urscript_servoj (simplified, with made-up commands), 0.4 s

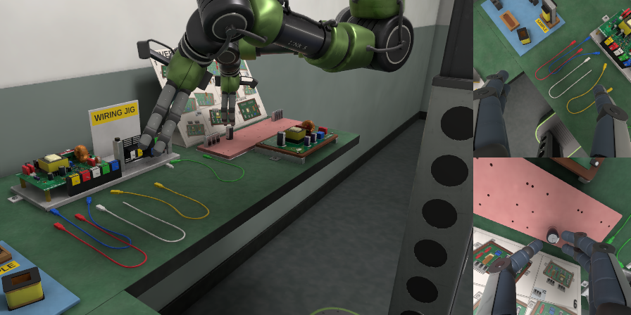R joints -32 16 70 -40 -88 -86, 521 -25 79, -1 0 -100, -51 86 0, 29, tips 0 -23 145, 12 23 147, -12 22 146. L joints 70 -21 128 45 -95 64, 283 490 213, 30 40 -87, 73 -68 -6, 126, tips 0 75 145, 12 -74 147, -12 -74 147. Torso joints 837. Base. Camera -206 908 418, 56 -74 -37, -80 -60 1
right: servoj([-0.5645, 0.2782, 1.2280, -0.6951, -1.5444, -1.5052])
right: rq_move(197)
right: set_thumb([0.000, -0.023, 0.145])
right: set_index([0.012, 0.023, 0.147])
right: set_middle([-0.012, 0.022, 0.146])
left: servoj([1.2250, -0.3650, 2.2261, 0.7845, -1.6583, 1.1212])
left: rq_move(0)
left: set_thumb([0.000, 0.075, 0.145])
left: set_index([0.012, -0.074, 0.147])
left: set_middle([-0.012, -0.074, 0.147])
set_torso([0.837])
set_base([0.000, 0.000, 0.0000])

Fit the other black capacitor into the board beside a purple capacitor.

right: servoj([-0.5645, 0.2878, 1.1978, -0.7005, -1.5274, -1.4877])
right: set_thumb([0.000, -0.024, 0.145])
left: servoj([1.2230, -0.3645, 2.2253, 0.7836, -1.6570, 1.1224])
set_base([0.000, 0.000, 0.0001])
